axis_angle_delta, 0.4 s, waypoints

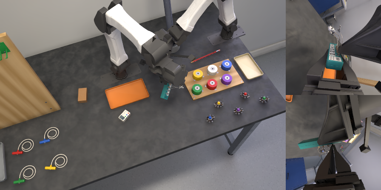R 279 -129 964, 0 56 -83, -64 63 43, 4. L 276 -146 929, 76 -53 -37, -4 -62 79, 29. Camera 802 -421 1863, -48 14 -87, 38 92 -6

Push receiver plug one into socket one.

right position: -0.1 0.0 -0.1; rotation: -0.36 0.93 0.10 1.6; gripper: 0.0
left position: 0.0 0.0 0.0; rotation: 0.17 -0.70 0.70 0.1; gripper: 1.9
